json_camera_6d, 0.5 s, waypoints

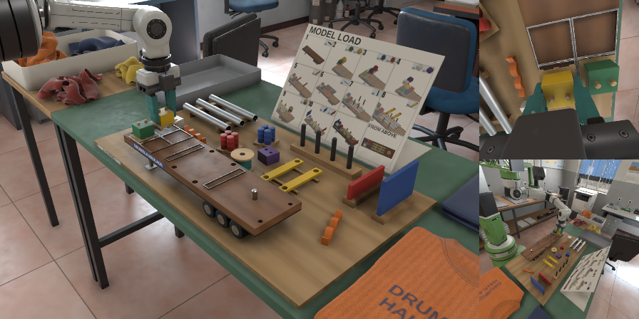R -194 -115 1148, 2 86 51, -76 35 -55, 39. Base. Camera 606, -2 -86 -51
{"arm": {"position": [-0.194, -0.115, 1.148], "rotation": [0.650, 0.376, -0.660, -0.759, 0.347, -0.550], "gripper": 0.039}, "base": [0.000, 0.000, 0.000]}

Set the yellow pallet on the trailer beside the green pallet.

{"arm": {"position": [-0.194, -0.102, 1.157], "rotation": [0.650, 0.376, -0.660, -0.759, 0.347, -0.550], "gripper": 0.029}, "base": [0.000, 0.000, 0.000]}
